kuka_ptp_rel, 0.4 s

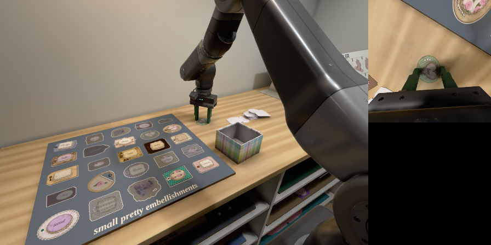R joints 7 61 61 0 58 -130, 680 -141 13, 0 0 -100, 84 54 0, 48. Torso joints 461. Base. Camera 85 276 403, 77 -41 -49, -48 -88 -1

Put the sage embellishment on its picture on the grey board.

PTP_REL {A1 0.16, A2 -0.03, A3 -0.02, A4 0.53, A5 -0.09, A6 -0.55}
GRIP(44.9)
